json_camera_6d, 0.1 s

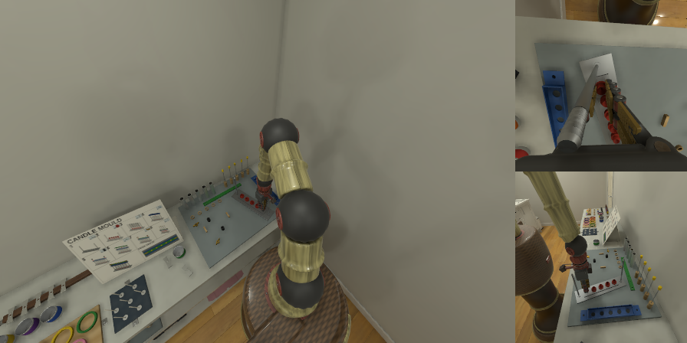R 36 221 1096, 0 65 76, -74 51 -44, 19. Base. Camera 1054, 0 -65 -76
{"arm": {"position": [0.036, 0.221, 1.096], "rotation": [0.669, 0.564, -0.485, -0.743, 0.508, -0.435], "gripper": 0.019}, "base": [0.000, 0.000, 0.000]}

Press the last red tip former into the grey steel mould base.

{"arm": {"position": [0.034, 0.221, 1.096], "rotation": [0.669, 0.563, -0.485, -0.743, 0.508, -0.435], "gripper": 0.010}, "base": [0.000, 0.000, 0.000]}
